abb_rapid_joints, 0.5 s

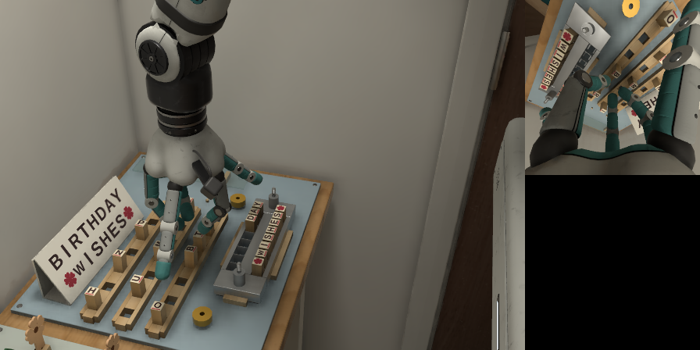R joints 16 40 112 -1 28 -3, 523 -133 84, 0 -1 -100, 98 -21 0, 20, tips 0 -18 146, 110 -36 131, 10 15 146, -11 15 147, -112 -36 130. Torso joints 769. Base. Camera 234 445 597, 25 -78 -57, -95 -31 0
MoveAbsJ [15.9,39.8,112.1,-0.8,28.1,-3.2], vmax, fine, tool0;
g_MoveTo 20.3;
Set_thumb [0.0,-18.4,146.5];
Set_index [110.5,-36.0,131.4];
Set_middle [10.2,14.6,146.4];
Set_ring [-10.6,14.8,146.8];
Set_little [-111.7,-36.1,130.3];
Set_torso [768.7];
Set_base [0.0,0.0,0.0];

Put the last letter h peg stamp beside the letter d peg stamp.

MoveAbsJ [2.9,46.1,99.4,-0.1,34.3,51.2], vmax, fine, tool0;
g_MoveTo 20.5;
Set_thumb [0.0,-18.5,146.5];
Set_index [113.4,-37.2,128.4];
Set_middle [10.4,15.0,146.5];
Set_ring [-10.6,14.9,146.8];
Set_little [-113.7,-36.8,128.3];
Set_base [0.0,0.1,0.0];
